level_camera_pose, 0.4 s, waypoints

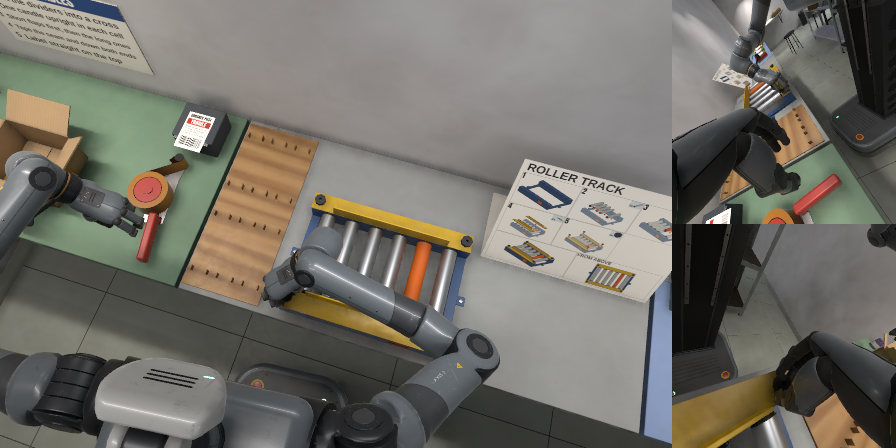R -124 1139 260, 0 100 -1, -93 -1 -37, 18, tips 12 29 123, 25 63 124, 6 64 124, -14 43 56. L -488 1011 390, 0 100 1, -98 0 21, 43, tips 17 -17 124, 26 -76 125, 6 -76 125, -13 -40 66. Base. Camera 1221, -1 93 36, 100 1 0
R469785315500600499407499463018t500500500i500500500m500500500r500500500 L378753348500600501402500521043t500500500i500500500m500500500r500500500 B500500500

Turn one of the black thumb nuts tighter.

R469784315499600499400499498004t513532487i499485495m500485493
